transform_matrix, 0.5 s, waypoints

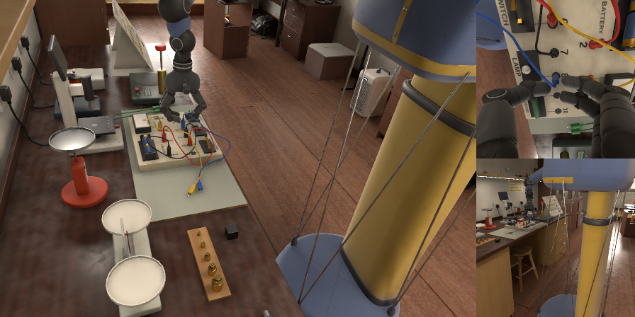R 627 -292 836, 1 1 -100, 100 -1 1, 15, tips 0 -19 158, 15 18 160, -15 18 160. Base. Camera 734 730 1431, -24 -77 -59, -97 24 9
matrix: 0.006 1.000 0.008 0.627 1.000 -0.006 0.014 -0.292 0.014 0.007 -1.000 0.836; gripper: 0.015; thumb: 0.000 -0.019 0.158; index: 0.015 0.018 0.160; middle: -0.015 0.018 0.160
base: 0.000 0.000 0.000

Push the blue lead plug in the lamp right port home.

matrix: -0.082 0.997 0.005 0.629 0.997 0.082 0.016 -0.292 0.016 0.006 -1.000 0.837; gripper: 0.005; thumb: 0.000 -0.015 0.158; index: 0.015 0.013 0.160; middle: -0.015 0.013 0.160
